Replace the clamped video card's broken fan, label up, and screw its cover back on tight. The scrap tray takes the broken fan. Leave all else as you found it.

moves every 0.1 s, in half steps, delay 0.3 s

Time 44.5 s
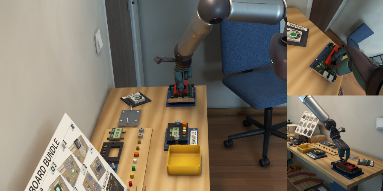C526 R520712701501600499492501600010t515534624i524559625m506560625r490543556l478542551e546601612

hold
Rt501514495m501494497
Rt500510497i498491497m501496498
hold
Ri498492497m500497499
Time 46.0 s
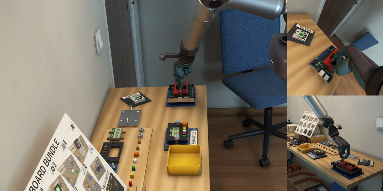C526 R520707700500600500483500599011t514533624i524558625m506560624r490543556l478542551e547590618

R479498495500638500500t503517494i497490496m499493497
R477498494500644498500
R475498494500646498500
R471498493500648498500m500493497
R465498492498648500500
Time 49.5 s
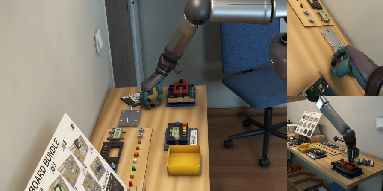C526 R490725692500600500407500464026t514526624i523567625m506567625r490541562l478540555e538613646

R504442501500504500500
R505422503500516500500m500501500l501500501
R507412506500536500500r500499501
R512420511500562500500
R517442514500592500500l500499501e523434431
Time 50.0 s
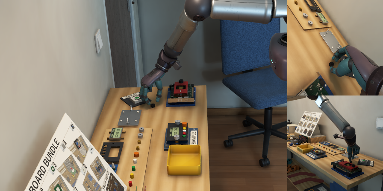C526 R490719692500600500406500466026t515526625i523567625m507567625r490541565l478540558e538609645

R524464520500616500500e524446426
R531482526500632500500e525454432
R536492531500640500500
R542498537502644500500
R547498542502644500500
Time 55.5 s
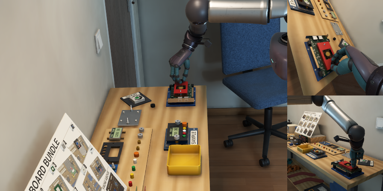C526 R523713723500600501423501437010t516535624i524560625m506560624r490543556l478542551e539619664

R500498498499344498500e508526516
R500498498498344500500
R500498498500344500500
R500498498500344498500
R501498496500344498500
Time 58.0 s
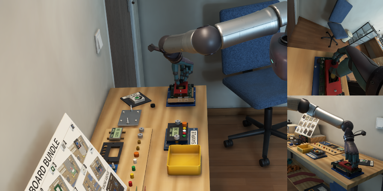C526 R522713722499600500564501577030t515524625i524569625m506569625r490541561l478540555e541631621

R503496505498656500500r500500502
R503496505498656501500m501500500r500500502l500501501
R503496503498658501500
R501496502498658501500r500499501
R501496502497658503500
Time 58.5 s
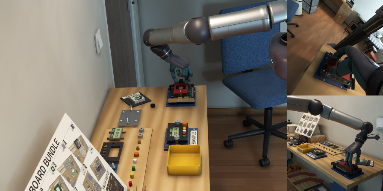C526 R522713723500600501597500476029t515525625i524569625m506569625r490541565l479538559e538633652

R500496502497656503500
R500496500497658503500
R500496498499658504500
R502498499500658502500e494440484
R502498499500656502500
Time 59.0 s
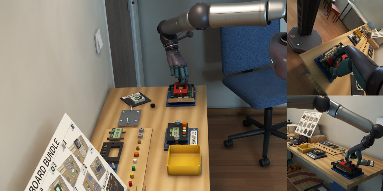C526 R523713723501600501520501402029t515525625i524569625m507569625r490540566l478539559e542627674

R502498499500656502500
R502496499500654502500
R505498497500654500500e491432428
R505498497500654500500
R505498497500656500500e494440398
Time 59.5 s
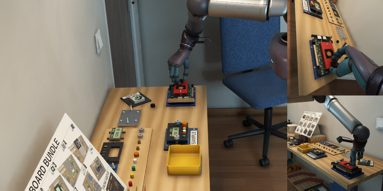C526 R522713723500600500420500441029t515525625i524569625m507569625r490540566l478539559e541614671

R505498497500656500500
R505498497500656500500e504448398
R503498497500654498500
R501498496502654499500
R500498498502654499500
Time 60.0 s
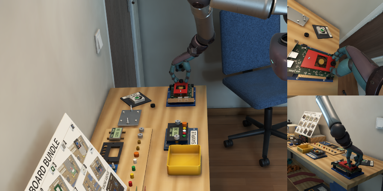C526 R522713723499600499412500547029t515525625i524569625m507569625r490540566l478539559e540600654

R499498496502656499500
R499498496500656498500e500504527
R497498495498654500500
R496498499498654500500
R494498499498654500500t500502500i499501501
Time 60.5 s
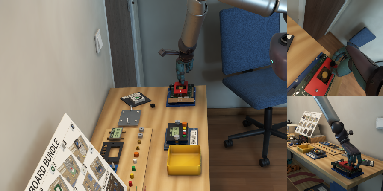C526 R523713723499600501504500600029t515525625i524569625m507569625r490540566l478539559e542591644

R494498499498654500500t501508498i499498500m499497499r500500499l500500499
R496498501498654500500t500503500i500496500m499497500r500501500l501500500
R497498503498650500500t500506498i500497499m500497499
R499498506498640500500t501511497i500495499m500495498r500500497l500501498
R499498506498616500500t502520494i499492498m500491497r500500497l500500497
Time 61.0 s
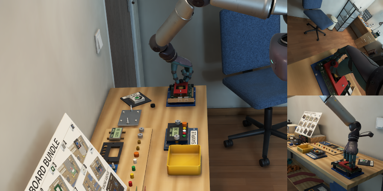C526 R523713722499600501592501539024t515529624i523568625m506567625r490540565l478539559e540600656

R501496506498588500500t503522493i499490498m499490497r500500497l501500497
R505496505498552500500t503520493i499493498r500500497l501501498
Rt505520492i499491497m500494498l501501498
Rt506521492i498490497r500500497l500500498
Rt507522492m500496499r500501497l500500498
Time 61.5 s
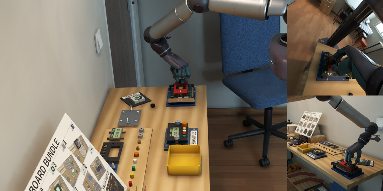C526 R522713722500600500589500455009t513536623i524562624m506558622r490540562l479539556e543612676

Rl500500498
R505498505t507521492i499492497m500497499r500501497l500501498
R505498505502482500500t507520492m500498499l500501498
R505498505502458500500t507519493i499493498r500501498
R505498503502422500500l500501499
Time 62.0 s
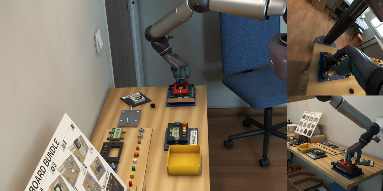C526 R522713722500600499586500449008t512535623i523561624m506556622r490541558l479540553e544612679

R505498503502390500500m500499500r500501499
R505498503502366500500r499501499e479448400
R505498505502350499500
R505498505502342499500t506518493
R502498507502340499500
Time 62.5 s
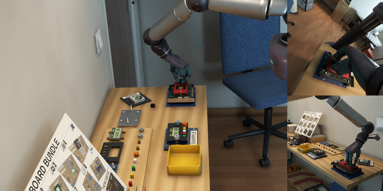C526 R522713722499600500600501490009t513535623i524562625m506556623r490542556l478542551e542609671

R502496507502340499500
R501496506502340499500t505517494
R499498506502338499500
R499498506502338500500
R497498503500338500500e497510489
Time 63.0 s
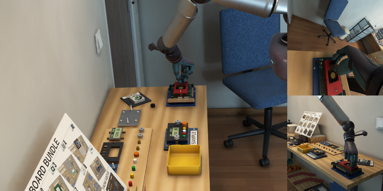C526 R523713722499600500554501584009t514535623i524562625m506556623r489543556l478542551e541595650

R498498501500340500500
R496498499500340500500
R498498500500340502500e486558567
R498498500500338502500
R499498498498338501500e497560598
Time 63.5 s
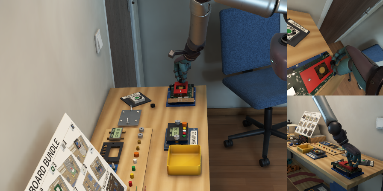C526 R523713723501600500448500585009t514535623i524562625m506556623r489543556l478542551e542593644

R499498496498338501500
R499498496498340501500
R501498496498340501500e510568579
R501498494498340500500
R503498495498338500500
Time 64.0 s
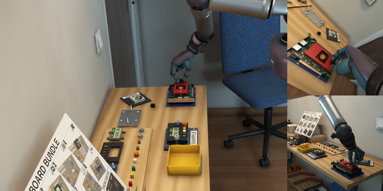C526 R523713724500600501401501489009t514536623i524562625m506556623r489543556l478542551e540605660

R505498495498338500500
R505498495498340500500
R505498495499340498500
R507498496499340498500
R507498498500340498500
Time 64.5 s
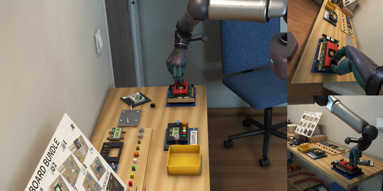C526 R522713724499600501467501405009t514536623i524562625m506557623r489543556l478542551e542618674

R507498498500340498500
R506498499501340496500
R506498499501340496500e479536374
R506498501501340496500
R506498501501340496500i498490497m500499500
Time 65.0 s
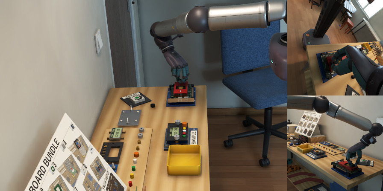C526 R521713723498600501571502430009t514536623i524562625m506557623r489543556l478542551e541629670

R505498503503340497500
R505498503503340497500
R503498505503340497500
R503498505505348497500
R501498504505362497500
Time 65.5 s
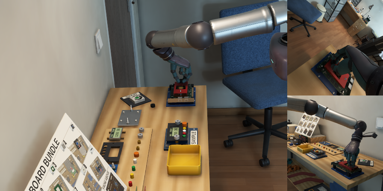C526 R522713722497600499594503534009t514536623i523563625m505557623r489543556l478542551e538634640

R501498504505376497500t503511497i499493498m500499500
R501498504505394497500t501503500i500498500m500499500e492364531
R499498504504424499500t500499500i500502500m500502500
R498498501502476499500t500497499i500504500m500504500
R498498501500526498500t501493500i500507500m500509501r500500501l500500501
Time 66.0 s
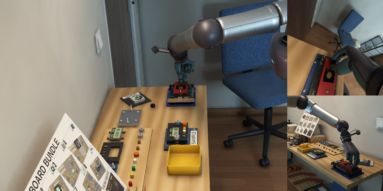C526 R523713722499600498523502597009t513535623i523563625m505557623r489543556l478542551e541625618

R496498499500568498500t502492500m501511501r500499504l501498503
R498498500500596498500t502493501i500502501m501509502r501497505l501497504
R500498502502620499500i501500500m501504501r500498506l500499504
R501498502502638499500r500499503l500500503
R503498505500650498500r500500502l500500503
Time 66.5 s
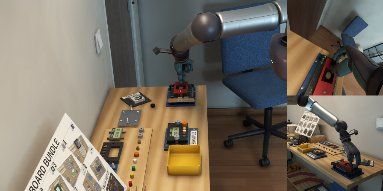C526 R522713722499600499525501597026t514527624i523569625m506566624r490542558l478541553e541620619

R505498505500654498500r500500502
R505498505499656498500t500501500r500500502
R505498505498656500500r500500502l501500502
R503496505498656500500r500500502
R503494505498656501500
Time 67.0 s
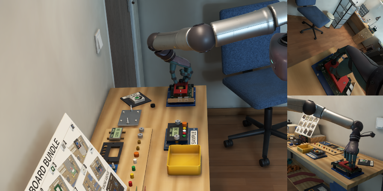C526 R522713722499600501595501531030t515524624i524569625m506569625r490540564l478539558e539634634

R503494503498656501500
R503494503498656501500
R501496502497656503500
R501496502497658503500
R500496502497658503500
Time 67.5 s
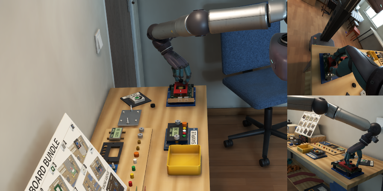C526 R523713723500600502569501428029t515525624i524569625m506569625r490540566l479539560e540631666

R500496500499658504500
R502496499500656502500
R503498497500656502500e491434463
R505498497500656502500
R505498497500654500500
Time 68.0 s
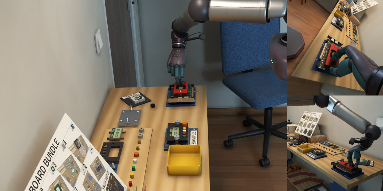C526 R523713723500600501464500407029t515525624i524569625m506569625r490540566l479539560e542621675

R504498499500654500500e491436420
R505498497500654500500
R505498497500656500500e496446396
R505498497500656500500
R503498497500656500500
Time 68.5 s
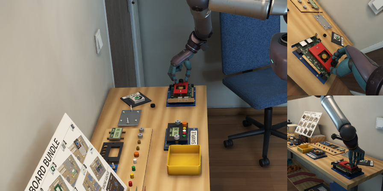C526 R522713723500600500400500492029t515525624i524569625m506569625r490540566l479539560e541606664

R503498497502654499500
R500498498502654499500
R499498498500654498500
R497498497500656498500e503492515
R497498495500656500500
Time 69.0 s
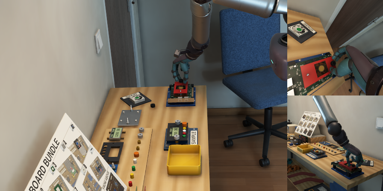C526 R523713723499600500450500587029t515525624i524569625m506569625r490540566l479539560e541594646

R497498497500656498500
R497498497498654500500t500501500i500498500m500498500
R496498499498654500500t500504499i499498500m500499500
R496498501498654500500t500501500i500499500e498574609
R495498503498652500500t500504500i499499500m500499500
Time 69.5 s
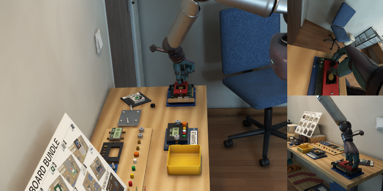C526 R523713723499600501557500582029t515525624i524569625m506569625r490540566l479539560e542593648

R497498503498648500500t500499500i500499500
R499496504498628500500t500504500i500496500m500496500
R501496504498604500500t500504500i500496500m500496500
R501496504498568500500t500504500i500495500m500496500
Rt500498500i500495500m500496500
